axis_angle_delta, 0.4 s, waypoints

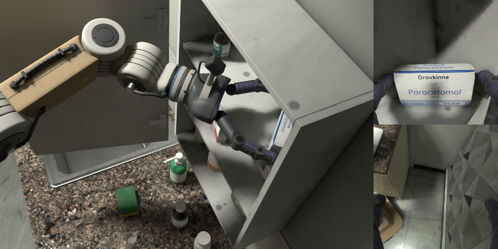R 339 -295 1362, 55 40 -73, 73 -65 19, 126, tips 0 -74 146, 0 74 147. L 560 597 1650, 99 0 -12, 0 -100 0, 111, tips 0 64 146, 0 -64 146. Camera 524 226 2121, -17 55 -82, 93 35 4

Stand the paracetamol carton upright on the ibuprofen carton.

right position: 0.0 0.0 0.0; rotation: 0.46 -0.89 0.07 0.1
left position: 0.2 0.0 -0.1; rotation: -0.04 0.06 -1.00 1.3; gripper: 11.1; index: 0.0 0.0 0.0
